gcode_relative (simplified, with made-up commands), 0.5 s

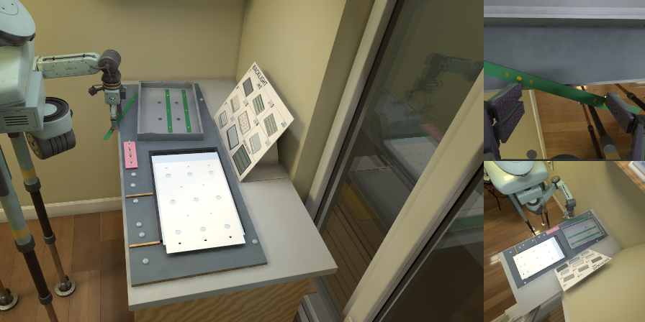R 426 270 30, 0 0 -100, -12 -99 0, 108. Base. Camera 396 -1060 913, 32 71 -63, 94 -31 13

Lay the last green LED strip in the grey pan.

G91 G1 X-6.1 Y-16.3 Z10.7 A-0.2 B-0.1 C-18.1 S47.4
